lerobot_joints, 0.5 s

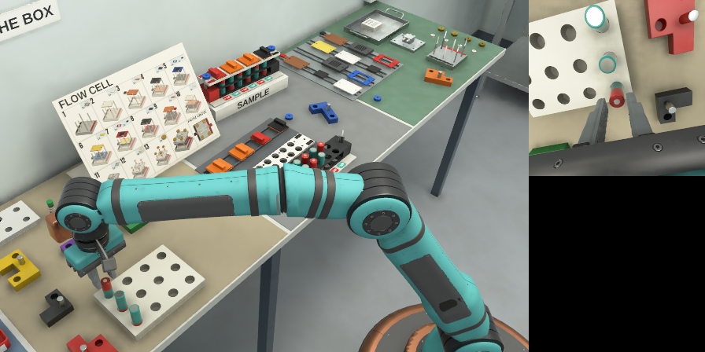R joints -62 29 66 0 85 44, 479 776 86, 0 0 -100, -30 95 0, 27. Camera -273 859 1030, 62 -39 -68, -51 -86 3
{"j1.pos": -61.7, "j2.pos": 29.0, "j3.pos": 66.0, "j4.pos": 0.0, "j5.pos": 84.9, "j6.pos": 44.4, "grip.pos": 24}

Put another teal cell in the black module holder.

{"j1.pos": -61.7, "j2.pos": 29.0, "j3.pos": 68.1, "j4.pos": 0.0, "j5.pos": 82.8, "j6.pos": 44.5, "grip.pos": 24}
